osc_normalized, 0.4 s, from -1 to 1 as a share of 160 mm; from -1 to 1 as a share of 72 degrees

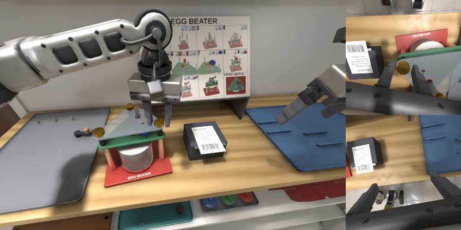R 376 -300 227, 34 6 -94, 18 -98 0, 110. L 426 29 175, -1 0 -100, 15 99 0, 36. Base. Camera 127 -2 420, 80 -2 -60, -2 -100 0

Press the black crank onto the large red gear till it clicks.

[0.000, 0.000, 0.000, 0.000, 0.000, 0.000, -1.00, 0.002, 0.123, 0.246, 0.001, 0.000, 0.056, 0.18, 0.000, 0.000, 0.000]
